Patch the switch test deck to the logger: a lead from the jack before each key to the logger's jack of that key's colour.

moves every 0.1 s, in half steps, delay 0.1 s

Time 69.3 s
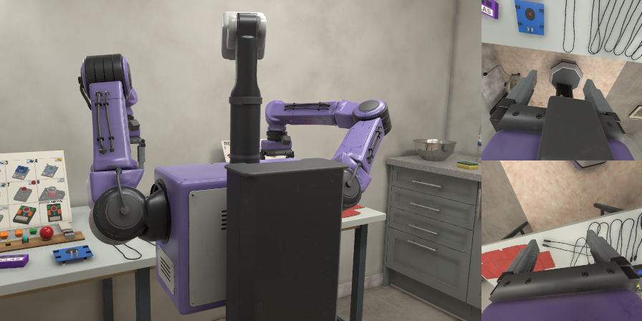C509 R530571598500600500410500456094e590516539 L414557551500600500590500544094e430493469

hold
R500496500 L500496500
R500486500e500486500 L500486500e500486500
R500470500e500472500 L500472500e500472500
R500454500e500456500 L500454500e500456500
R500442498e498446498 L500442498e500448500
R500436498e498442498 L500436498e500446498
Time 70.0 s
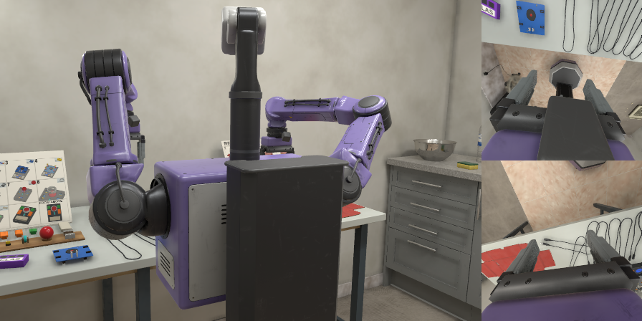C509 R530567598500600500410500456094e590512539 L414554551500600500590500544094e430489469

R500438500e498442498 L500438498e500446498
R500444500e498446500 L500444500e500448500
R500448500e500448500 L500446500e500448500
R500448500e500448500 L500448500e500448500
R500450500e500450500 L500450500e500448500
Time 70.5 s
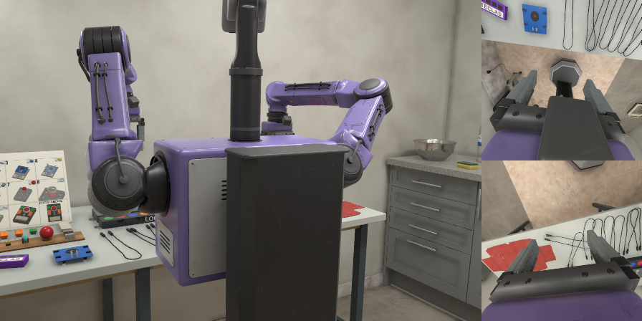C509 R530555598500600500410500456094e590501539 L414541551500600500590500544094e430478469

R500450500e500450500 L500450500e500448500
R500448500e500448500 L500450500e500448500
R498448500e500448500 L500448500e500448500
R500448500e500448500 L500448500e500448500
R500450500e500448500 L500448500e500448500
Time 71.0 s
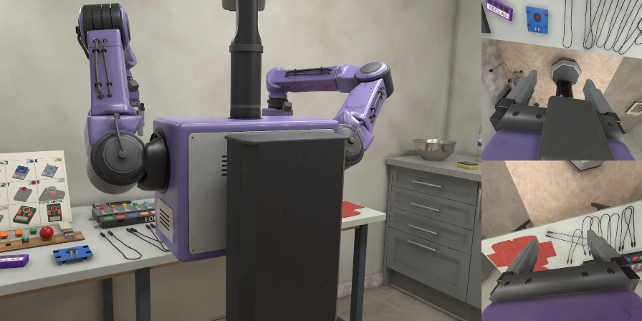C509 R530544598500600500410500456094e590490539 L414530551500600500590500544094e430467469

R500454498e502450500 L500454500e500448500
R500462498e504454502 L500464500e500450502
L500478500
R500490500
L500498500
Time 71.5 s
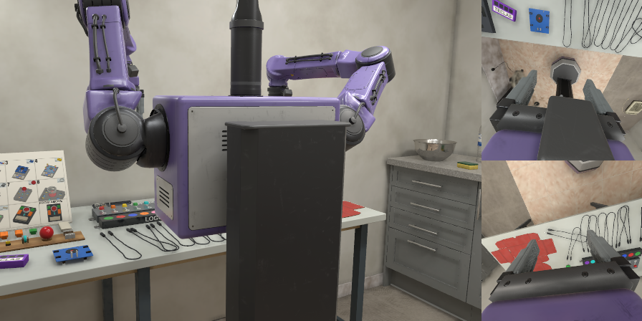C509 R530535598500600500410500456094e590480539 L414521551500600500590500544094e430456470

hold
hold
hold
hold
B500500496
B500500487
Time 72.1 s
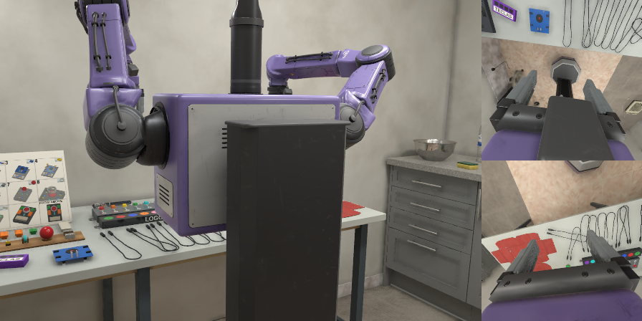C509 R530535598500600500410500456094e590480539 L414521551500600500590500544094e430456470

B500500474
R504500500 B500500462
B500500452
L506498501 B500500443
R504500498 B500500435
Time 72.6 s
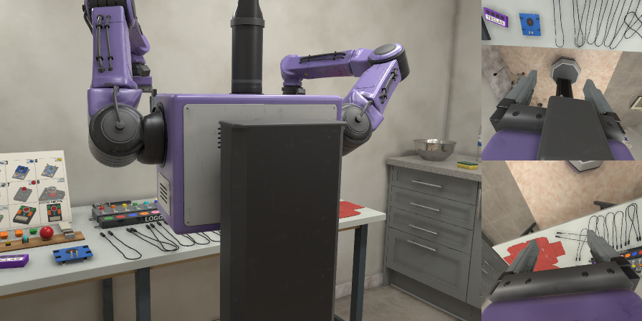C509 R545535595500600500406500465094e599480531 L425521560500600500594500535094e433456477

B500500428
L502500500 B500500422
B500500418
B500500416
B500500415
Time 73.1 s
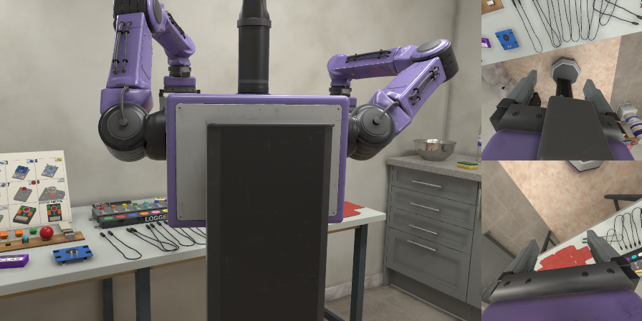C509 R582535580500600500400500490094e617480504 L457521577500600500600500510094e443456495

R500498498 B500500416
B500500419
B500500424
B500500430
B500500438
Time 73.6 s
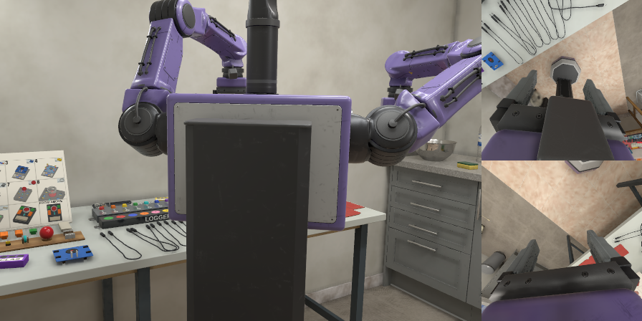C509 R617535553500600500402500519094e629480470 L497521586500600500598500481094e460456511

R498500502 B500500447
L496500502 B500500456
B500500467
R496498502 B500500479
L496500502 B500500491
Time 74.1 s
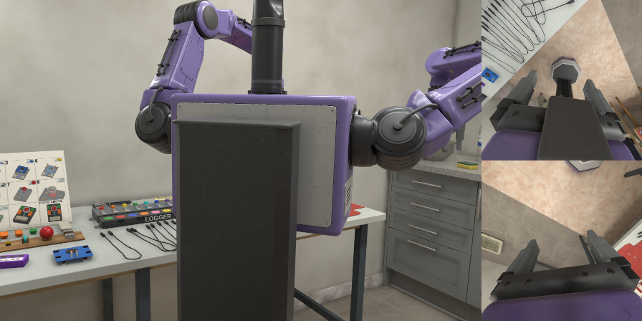C509 R634535532500600500407500537094e631480448 L522521586500600500593500463094e472456519

R496498504 L494500501 B505500498
B513500500
B525500500
B535500499
L507504509 B545500499
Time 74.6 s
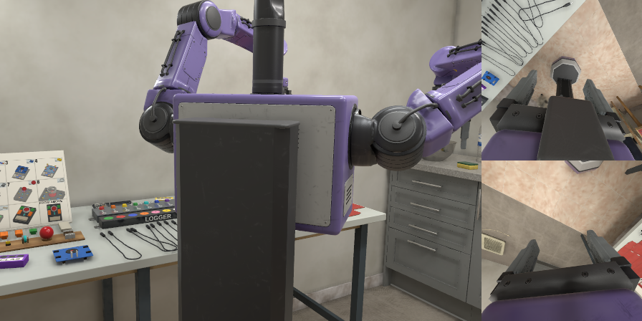C509 R636534533500600500408500538094e633480450 L525520589500600500592500462094e475456524

B553500499
B561500499
B566500499
B570500499
B572500499
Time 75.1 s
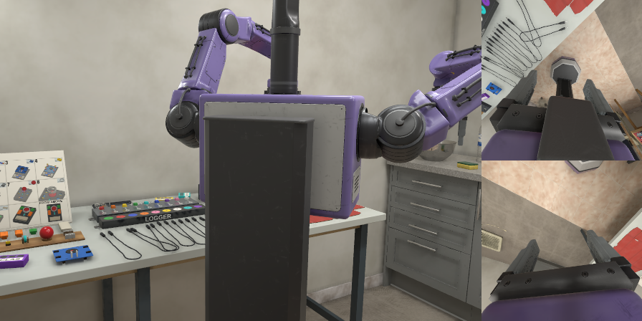C509 R648535559500600500408500539094e644480475 L536521615500600500592500461094e486456549

B573500498
B571500498
B568500498
B563500499
B557500499
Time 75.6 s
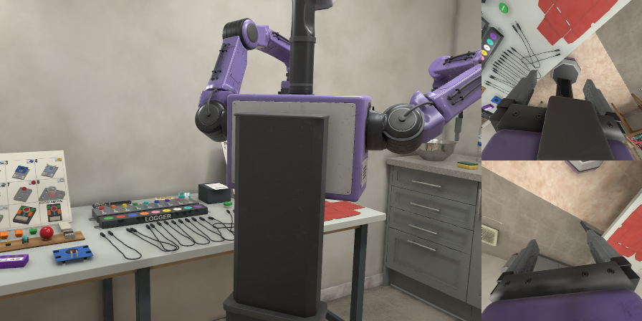C509 R663535593500600500408500539094e658480508 L552521649500600500592500461094e500456583

B549500499
B539500499
B529500499
B519500500
hold
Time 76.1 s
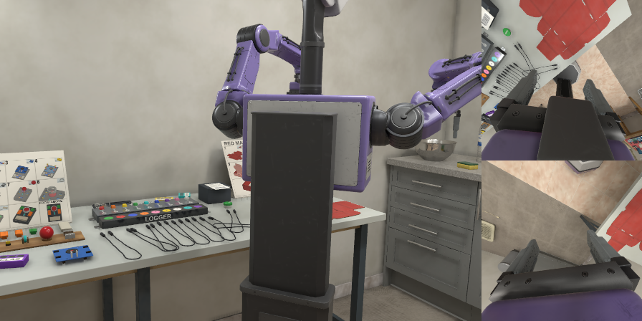C509 R672535614500600499408500539094e667480529 L561522671500600500592500461094e509456605

B502500503
B499500507
B500500514
B500500520
R499502506 L497502506 B500500526
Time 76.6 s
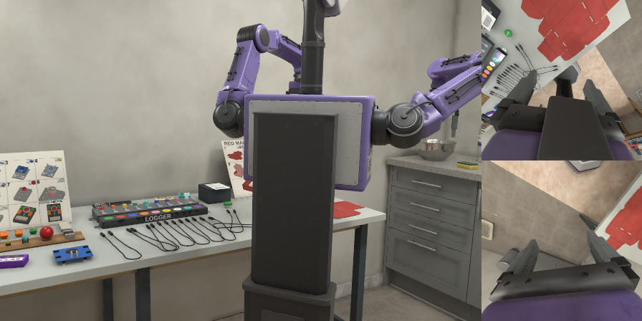C509 R672535617500600500407500538094e668480533 L560521672500600500593500462094e509456606

B500500532
B500500537
R496498500 B500500542
B500500546
B500500552
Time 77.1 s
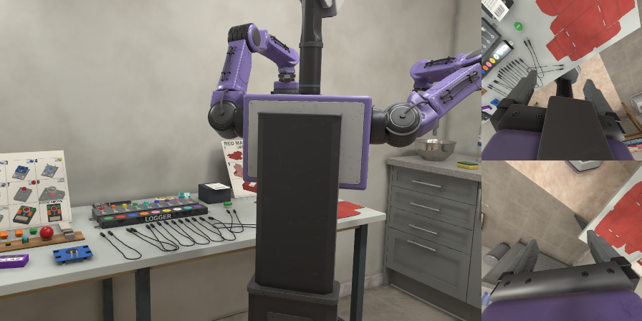C509 R661535632500600500404500527094e667480548 L543521673500600500596500473094e501456602

B500500556
L498500500 B500500561
R498498500 B500500565
B500500570
B500500573
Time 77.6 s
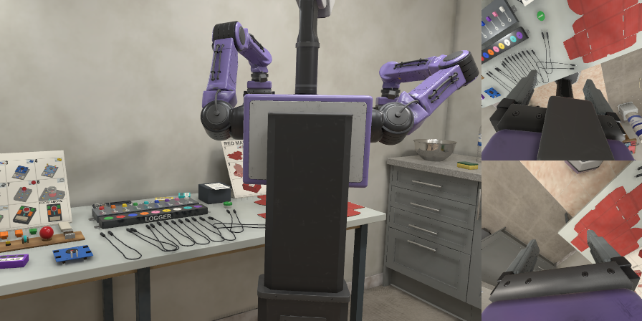C509 R639535654500600500400500507094e661479573 L515521670500600500600500493094e488456591

L498500500 B500500576
R498500500 B500500579
B500500583
B500500585
B500500587
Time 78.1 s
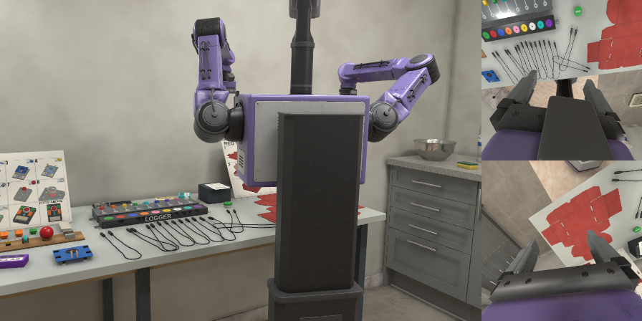C509 R602535675500600500402500480094e646479603 L479521658500600500598500520094e474456574

B500500589
B500500591
B500500592
B500500592
B500500592
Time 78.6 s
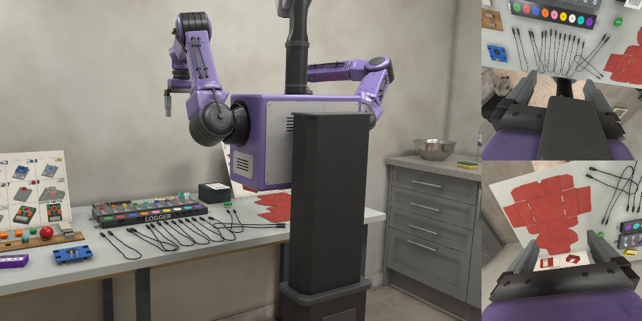C509 R555535686500600500413500450094e619479632 L443521631500600500587500550094e465456551

B500500592
B500500592
B500500592
B500500590
B500500589
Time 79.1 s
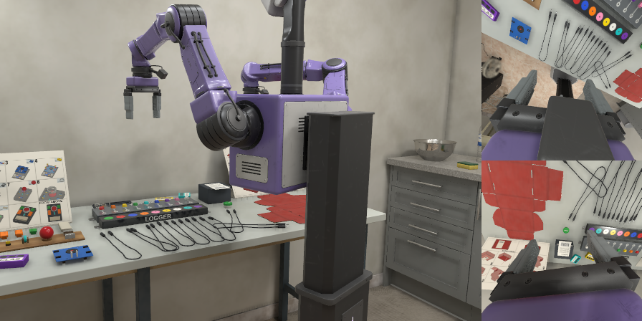C509 R506535682500600500434500425094e584479651 L417521594500600500566500575094e464456525

B500500586
B500500584
B500500581
B500500579
B500500576
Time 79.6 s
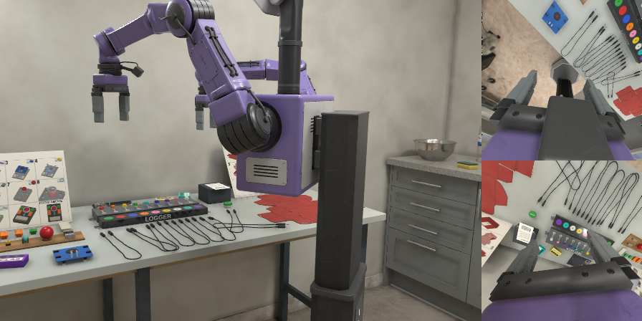C509 R463535664500600500459500409094e547479658 L405521553500600500540500591094e471456501

B500500572
B500500568
B500500564
B500500559
B500500554
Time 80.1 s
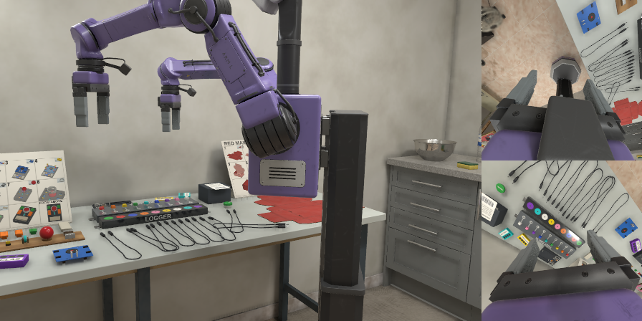C509 R433535640500600500484500401094e516479655 L405521518500600500516500599094e481456484

B500501550
R502500502 B500501545
B500501540
L500500502 B500501534
B500501529
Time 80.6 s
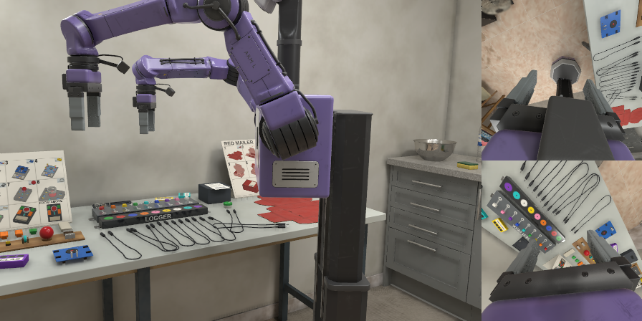C509 R417535619500600500501500400094e495479648 L410521494500600500499500600094e491456474

B500501523
B500501517
R502500502 L500500504 B500501511
B500501506
hold
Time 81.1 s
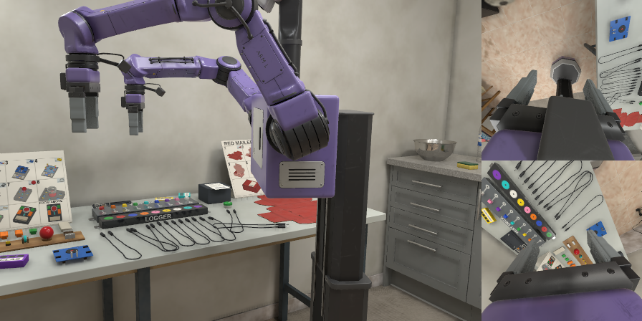C509 R410535609500600500509500400094e487479644 L413521484500600500491500600094e495456470

L502498500
hold
hold
hold
L500500500
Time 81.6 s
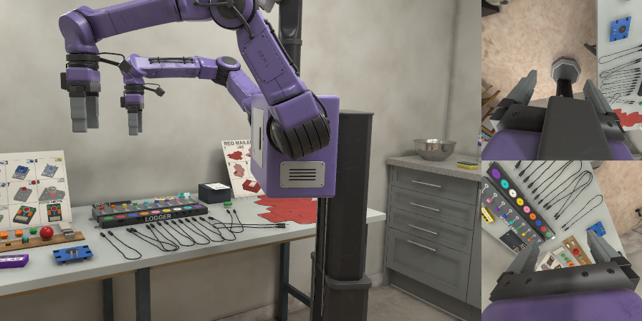C509 R410535609500600500509500400094e486480644 L413521484500600500491500600094e495456470

hold
hold
B500500500
R498506502504496500500
R493518507512486497500
R485536512523474496500e471508485
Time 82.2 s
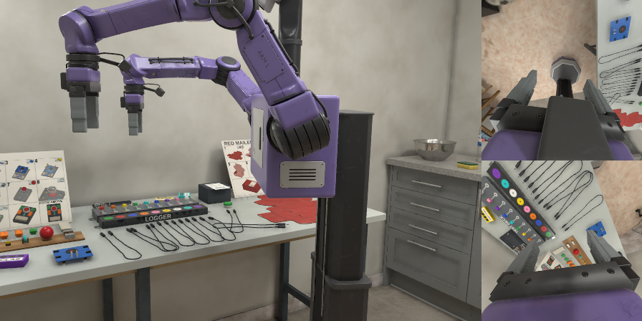C509 R410535609500600501510501401094e486480644 L413521484500600500491500600094e495456470

R476556519533460492500e456514477
R469574523542444488500e441524471
R463590522550430483500e430532462
R458600518557418478500e422546457
R455610509559410472500e415560448
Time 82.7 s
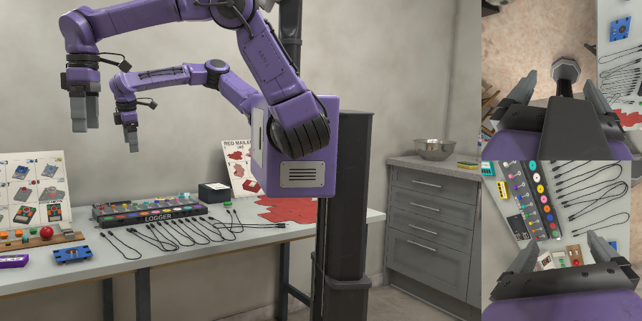C509 R405549613503596528545524414094e477483639 L413521484500600500491500600094e495456470

R454616497560404466500e415574446
R456622481559400460500e420586443
R461624468555400458500e428596444
R469622454549404457500e439602447
R480616445545412461500e453602453
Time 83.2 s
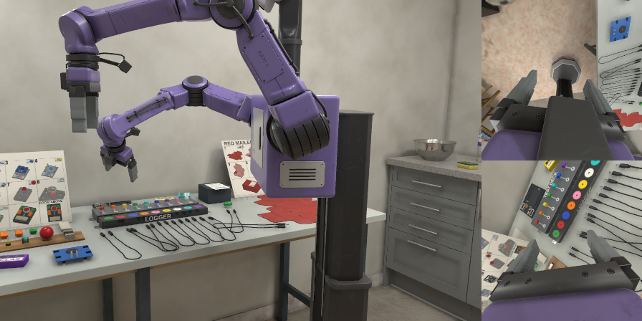C509 R395574611493576564593528477094e460498628 L413521484500600500491500600094e495456470

R488606442538422464500e464600458
R496592443532434469500e474588461
R499574452525448475500e483570472
R502554462516462482500e490550477
R503532476509478491500e495528487
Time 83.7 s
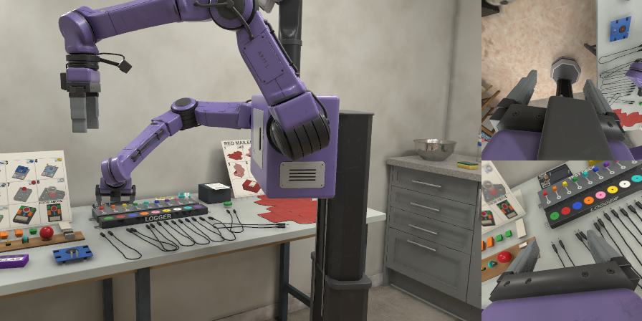C509 R393594600475563574595504530094e452517619 L413521484500600500491500600094e495456470

R501516488504490496500e499514494
Re500504498
hold
hold
hold
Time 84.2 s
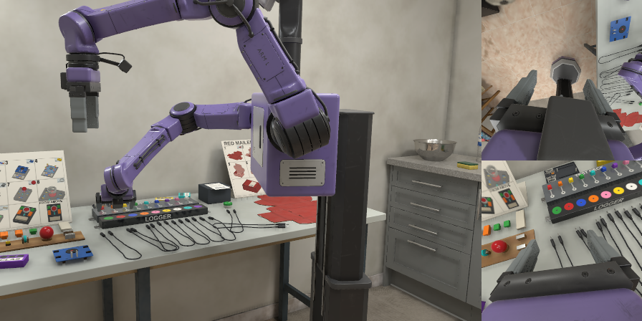C509 R394597598472561574593500536094e451521617 L413521484500600500491500600094e495455470

R504520496494488497460
R511542493490476495460
R515566490485466492460
R517574490485462492465e520528542
R515564490487466493500
R511546491490474495500
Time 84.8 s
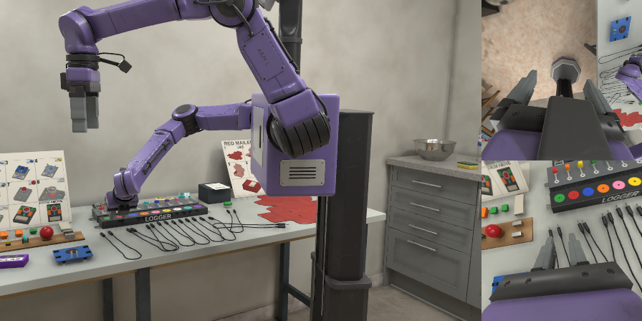C509 R395605597463567564586500550019e453524622 L413521484500600500491500600094e495455470

R507524495494486497500
L500500498
hold
hold
hold
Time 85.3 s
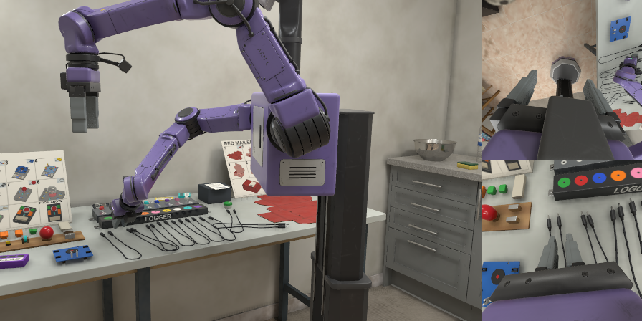C509 R397611595458571557580500560019e455526625 L413521484500600500491500600094e495455470

R487508513509500507500
R475518525521500514500
R466526535528500521500
R464528536530500521500
R468534535520500516500
R472538533e500536482
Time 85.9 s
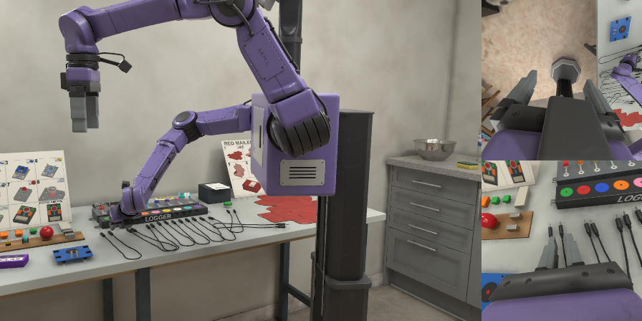C509 R392615600452559565580500560019e453530620 L413521484500600500491500600094e495455470

R481538528
R486530521
R491518513
hold
hold
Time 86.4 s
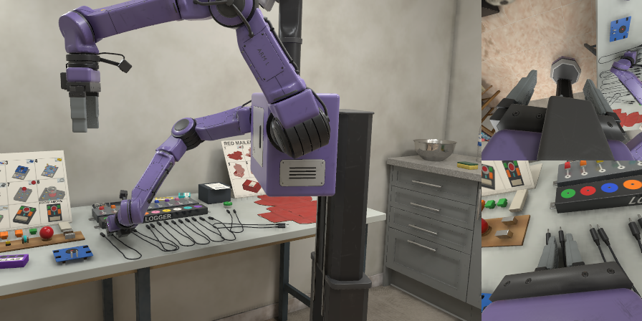C509 R388622606449553568580500560019e453535617 L413521484500600500491500600094e495455470

hold
R502500500500500500481
hold
hold
hold
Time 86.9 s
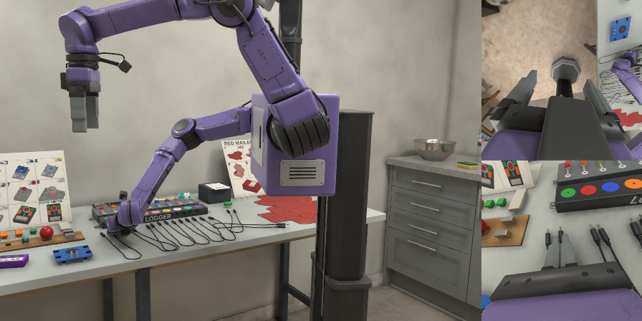C509 R388622606449553568580500560005e454535617 L413521484500600500491500600094e495455470

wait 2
R500484500492500495500
R500468502481500486500
R499448506465502474500
R499440512450504462500e529438584
R498440516440506457500e539444587
R496446522435510455500e538464575
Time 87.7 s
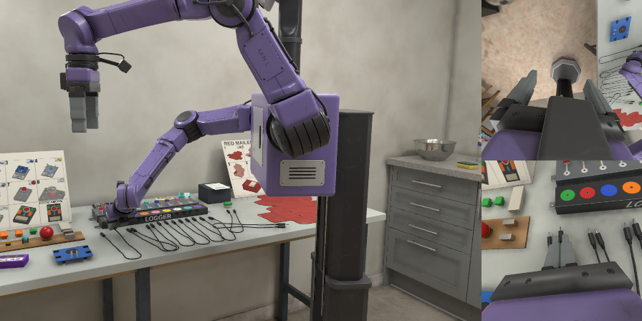C509 R388616607457569558581500559005e456527625 L413521484500600500491500600094e495455470

R491456525434516459500
R487462531434520461500
R484470536434528463500
R482478540433532467500
R481486544435540473500
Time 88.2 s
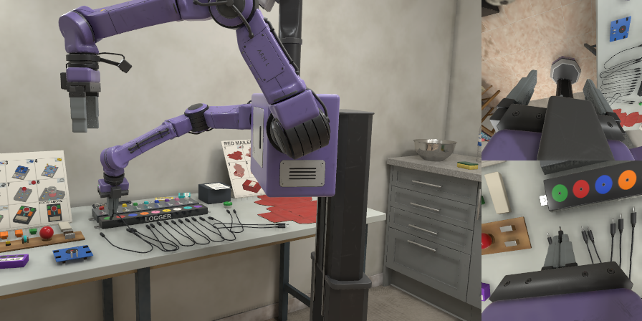C509 R386606612488597521587500549005e462522637 L413521484500600500491500600094e495456470

R479492546438544477500
R479496548441550484500
R481500546445554488500
R483502546448560494500
R485504545452564499500
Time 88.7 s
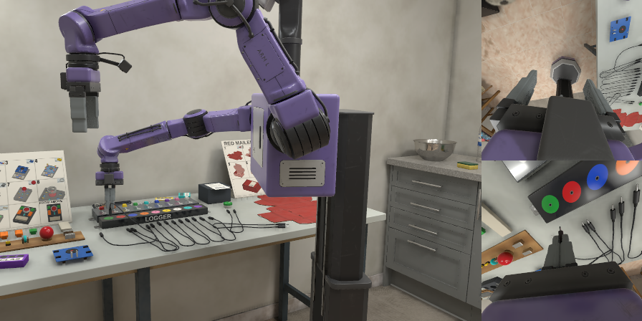C509 R382605622504597478598501518005e461528634 L413521484500600500491500600094e495456470

R487504541457568503500
R490506537463568506500
R493504527471564507500e552512562
R498502520479554506500
R496502516490534503500
